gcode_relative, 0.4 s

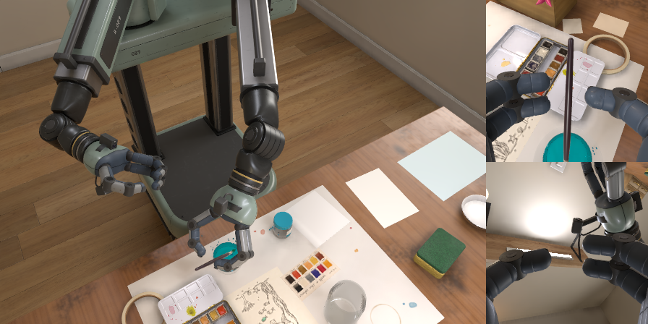R 576 -337 227, 90 43 0, -38 79 -48, 26, tips 0 -22 129, 12 21 131, -12 21 130. L 702 -298 111, 35 -69 -63, -90 -44 -2, 28, tips 0 24 130, 12 -22 131, -12 -22 131. Camera 1035 -422 798, -56 33 -76, 51 86 0

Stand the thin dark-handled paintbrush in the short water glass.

T1 G91 G1 X0.0 Y0.0 Z0.0 A0.0 B0.0 C0.0 S25.8
T2 G91 G1 X-1.8 Y4.0 Z3.6 A0.0 B0.0 C0.0 S28.3
